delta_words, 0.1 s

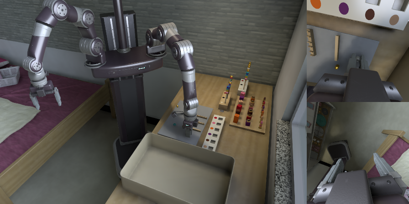R -556 651 900, 0 100 0, -97 0 -26, 94. L 164 922 934, 0 100 0, -42 0 -91, 15. Base. Camera 951, -3 59 81, 100 4 0

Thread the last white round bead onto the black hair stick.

R right 0 tipaway 0 L right 12 up 38 away 13 tipaway 0 close 15 B500500500
